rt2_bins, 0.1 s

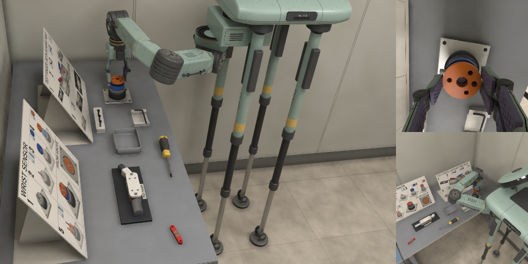R 574 -92 99, 0 0 -100, -99 -15 0, 56. Base. Camera 815 1570 1075, -28 -76 -59, -96 27 11

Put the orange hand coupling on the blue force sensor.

0 128 127 126 128 128 128 153 128 128 128
